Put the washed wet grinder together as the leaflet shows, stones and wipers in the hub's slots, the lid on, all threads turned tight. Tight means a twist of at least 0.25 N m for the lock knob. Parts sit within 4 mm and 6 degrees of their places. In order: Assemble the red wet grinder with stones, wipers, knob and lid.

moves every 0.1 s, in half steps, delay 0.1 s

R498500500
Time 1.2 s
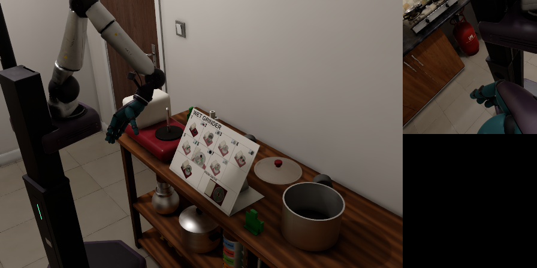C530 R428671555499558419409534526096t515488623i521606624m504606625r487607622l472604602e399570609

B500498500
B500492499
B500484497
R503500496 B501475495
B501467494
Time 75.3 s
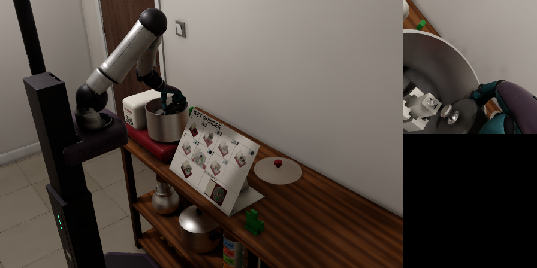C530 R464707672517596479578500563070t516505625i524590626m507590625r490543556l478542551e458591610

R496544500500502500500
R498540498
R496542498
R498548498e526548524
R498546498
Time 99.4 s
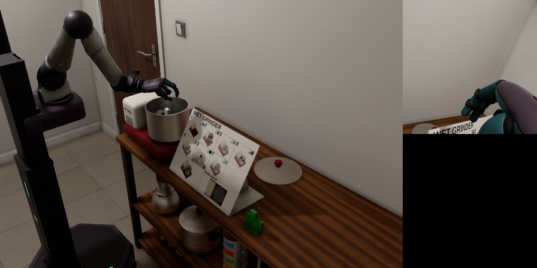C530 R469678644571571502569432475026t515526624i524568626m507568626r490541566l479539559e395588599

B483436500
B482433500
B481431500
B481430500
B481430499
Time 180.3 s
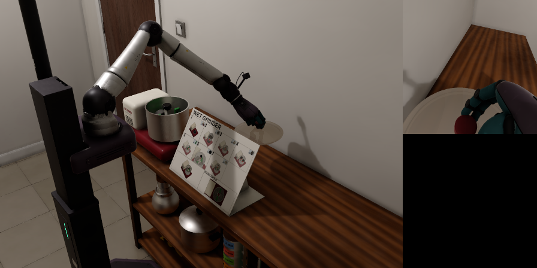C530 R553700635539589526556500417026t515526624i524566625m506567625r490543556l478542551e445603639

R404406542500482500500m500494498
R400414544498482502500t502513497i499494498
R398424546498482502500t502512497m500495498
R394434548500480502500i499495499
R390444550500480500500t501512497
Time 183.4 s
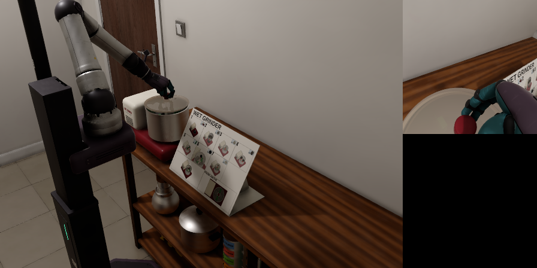C530 R455690683514593534593499464027t515525624i524567626m507568626r490543556l478542551e379582625

R500512498508500498500e490512510
R500512494510500496500
R498510492508500496500
hold
R500500498t501510498i499495498
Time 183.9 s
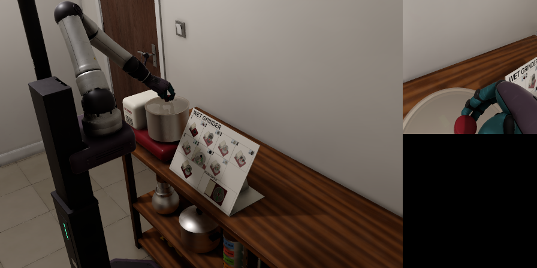C530 R455693683516591539593499465027t515525624i524567626m507568626r490543556l478542551e376585627

hold
Rm499495498
Rt502512498i499494499m499494498
Rt501506499i500497499m500497499
Rt500499500i501500500m501500500
Rt500498500i500502500m501503500
Rt500496500i500504500m500505500
Rt500492500i499509500m500510500r500499502l500499501
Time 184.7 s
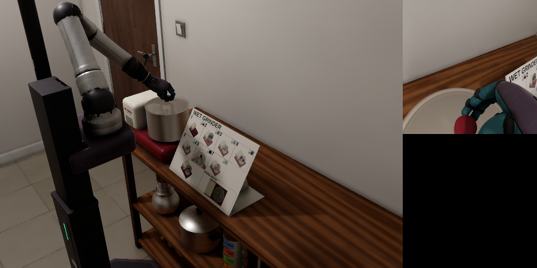C530 R455693683516591539593499464032t515523624i524569625m507570625r490543556l478542551e376585627

Rm500508500r500497503l501497503
Rt500496500i500505500m500504500r500498506l501498505
Rr500499504
R498482492l500500502
R494452482r500500502l500500503
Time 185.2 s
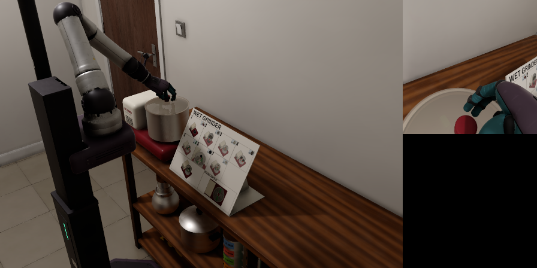C530 R455693683516591539593499464046t515516624i524577625m506578625r490540562l479539556e376584627

R490422472
R488400468r500500502l500500503
R488392468r500500502
R488390468r500500502
R488388468r500500502
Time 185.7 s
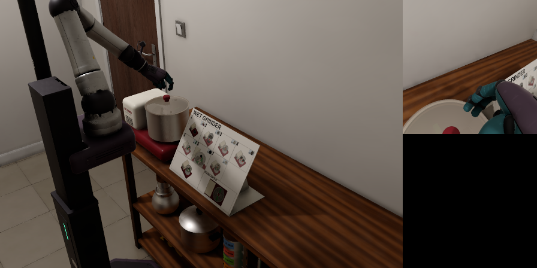C530 R453673677516591539593499464046t515516624i524577625m506578625r490540565l478539559e381572607

R488384470l501500500e570448380
R492404476e574460398
R496438484e552478438
hold
hold
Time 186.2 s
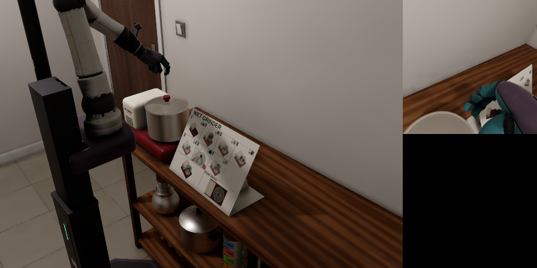C530 R451657673516591539593499464046t515516624i524577625m506578625r490540566l479539559e393564589

hold
hold
hold
hold
hold
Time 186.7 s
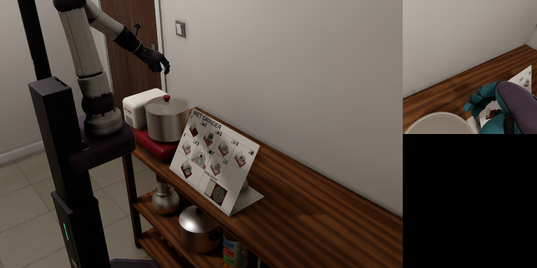C530 R451656673516591539593499464046t515516624i524577625m506578625r490540566l479539559e393564589

hold
hold
hold
hold
hold
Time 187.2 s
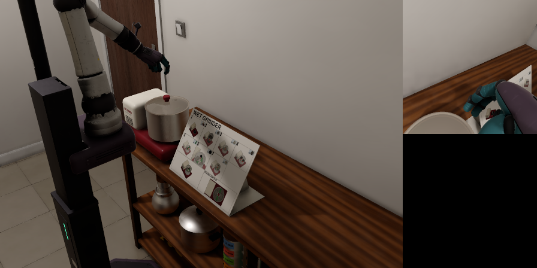C530 R451656673516591539593499464046t515516624i524577625m506578625r490540566l479539559e393564589

done
